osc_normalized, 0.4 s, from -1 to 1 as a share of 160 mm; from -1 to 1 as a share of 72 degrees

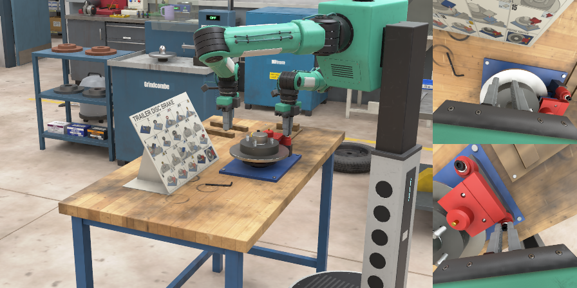R 311 63 108, -1 2 -100, -15 -99 -2, 11. L 430 302 166, 0 0 -100, 24 -97 0, 24. Base. Camera -921 2082 806, 59 -75 -30, -78 -62 0

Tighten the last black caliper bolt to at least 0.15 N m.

[0.006, 0.001, -0.001, -0.003, 0.003, -0.200, 0.99, 0.000, 0.000, 0.000, 0.000, 0.000, 0.000, 0.57, 0.000, 0.000, 0.000]
